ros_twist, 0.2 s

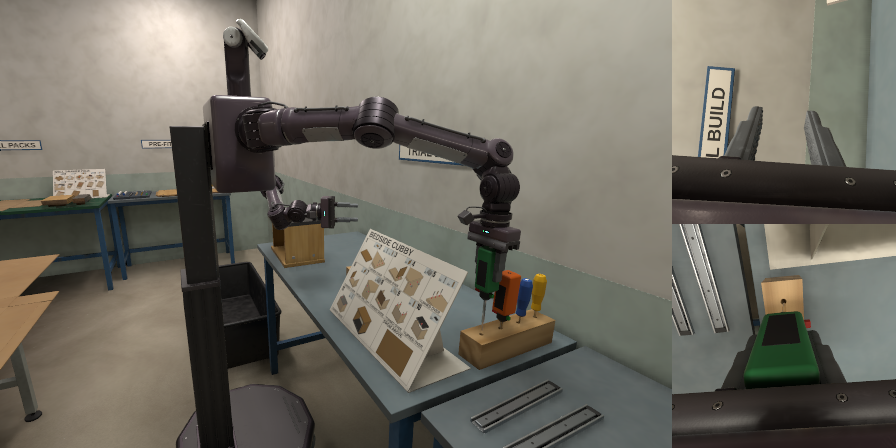R 520 -592 237, -2 0 -100, 0 100 0, 42. L 420 -82 297, 86 -50 0, 0 0 -100, 40. Base. Camera -143 -1147 556, 40 88 -24, 91 -42 0

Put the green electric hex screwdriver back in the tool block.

right_twist: {linear: {x: 0.001, y: 0.001, z: -0.050}, angular: {x: 0.00, y: 0.00, z: 0.00}}
right_gripper: {position: 0.032}
left_twist: {linear: {x: 0.000, y: 0.000, z: 0.000}, angular: {x: 0.00, y: 0.00, z: 0.00}}
left_gripper: {position: 0.040}
cmd_vel: {linear: {x: 0.000, y: 0.000}, angular: {z: 0.00}}
